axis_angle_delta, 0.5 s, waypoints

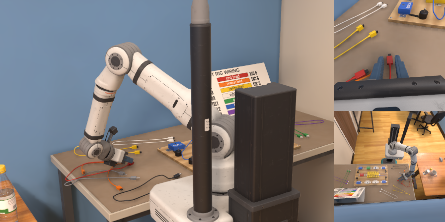R 557 117 852, 37 -76 -54, -90 -44 0, 24. Base. Camera -1044 737 1576, 85 -43 -29, -46 -89 -3

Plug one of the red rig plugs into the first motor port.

position: 0.4 -0.8 -1.6; rotation: 0.03 0.02 -1.00 0.5; gripper: 0.0
